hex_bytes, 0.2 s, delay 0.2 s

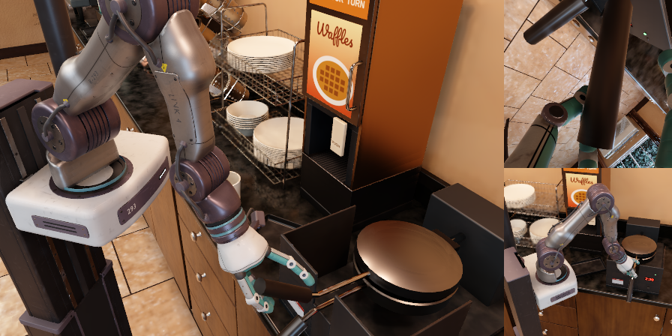R 17 515 413, 42 87 -26, 59 -48 -65, 39, tips 0 0 125, 60 34 123, -8 5 124. Camera 747, -1 55 84, 100 2 0

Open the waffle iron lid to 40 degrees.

83384878081880F7CAA2E800800800800800800800800800
